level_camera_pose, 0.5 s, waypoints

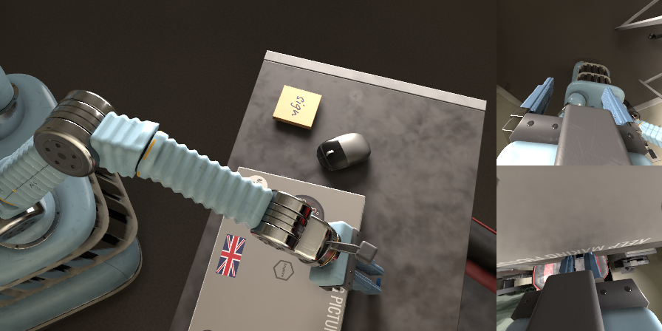R 199 939 281, 69 71 -17, 24 0 97, 21. L -310 745 969, 0 100 0, 44 0 -90, 94. Camera 959, 0 89 46, 100 0 0
R550735320569571483524500597021 L422686492500600500544500410094

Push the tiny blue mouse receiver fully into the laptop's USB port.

R550735320568571483524500597000
